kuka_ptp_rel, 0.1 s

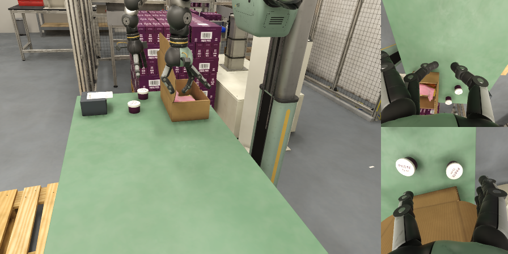R joints 101 22 -126 81 -63 22 -111, 569 -175 167, -13 2 -99, -18 -98 0, 126, tips 0 -76 145, 23 74 146, 0 74 147, -23 74 146. L joints 115 52 -125 115 -71 8 -30, 474 296 240, -1 1 -100, 100 1 -1, 24, tips 0 22 145, 23 -103 129, 0 -20 147, -23 -102 129. Torso joints 894. Base. Camera 667 1181 587, -23 -85 -48, -97 24 4

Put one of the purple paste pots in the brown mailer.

R: PTP_REL {A1 -2.07, A2 -0.67, A3 -0.62, A4 -1.42, A5 1.33, A6 -0.76, A7 -0.56}
L: GRIP(24.0)
